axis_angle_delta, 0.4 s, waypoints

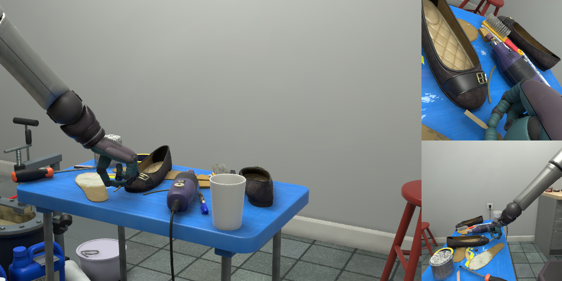R 438 414 22, 4 0 -100, 100 -1 4, 0, tips 18 36 106, 19 50 107, 7 44 64, -10 42 57, -22 41 52. Camera 286 -804 424, 28 93 -23, 96 -29 1

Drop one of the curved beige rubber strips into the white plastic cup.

position: 2.4 -3.3 9.0; rotation: -1.00 0.06 0.00 9.0; thumb: 0.0 0.4 -0.2; index: 0.1 -0.4 -0.3; middle: 0.0 0.0 0.0; ring: 0.0 -0.1 0.0; little: 0.1 -0.1 0.1
